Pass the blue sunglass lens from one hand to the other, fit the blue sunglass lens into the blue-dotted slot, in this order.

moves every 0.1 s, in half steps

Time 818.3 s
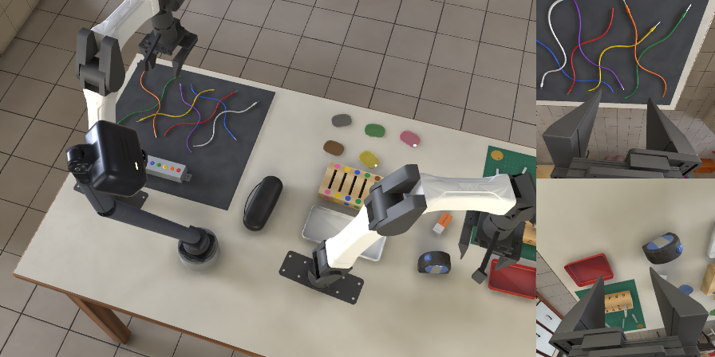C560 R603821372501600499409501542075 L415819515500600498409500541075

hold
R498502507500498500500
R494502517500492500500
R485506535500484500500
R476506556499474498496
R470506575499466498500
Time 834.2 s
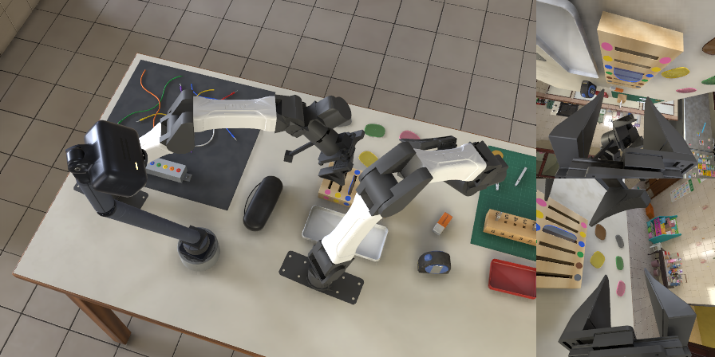C560 R565812442455547576511418557058 L534825437566570473532507594067

L474442510
L481468507
hold
L496490501
hold
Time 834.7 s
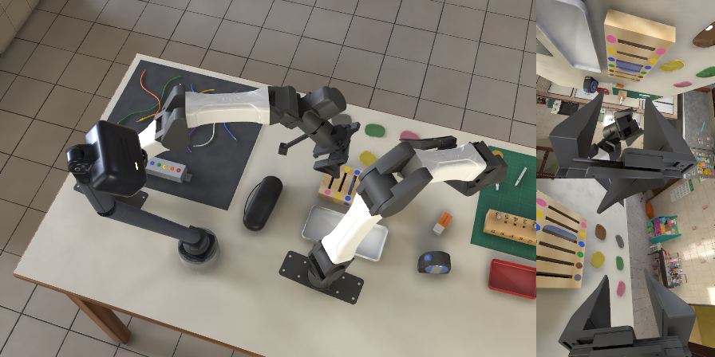C560 R565812442455547576511418557058 L530819438566570472532507594067

hold
hold
hold
hold
hold
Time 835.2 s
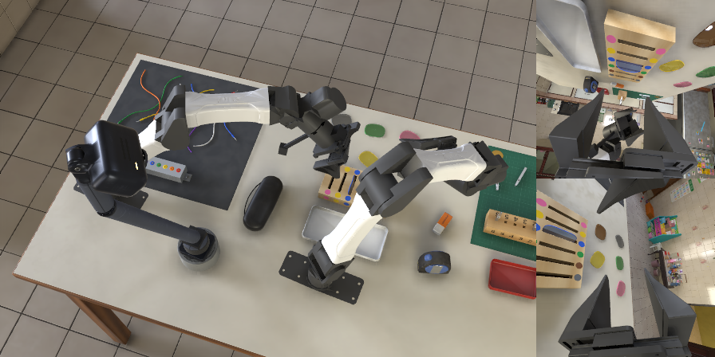C560 R565812442455547576511418557058 L530819439566570473532507594067

done
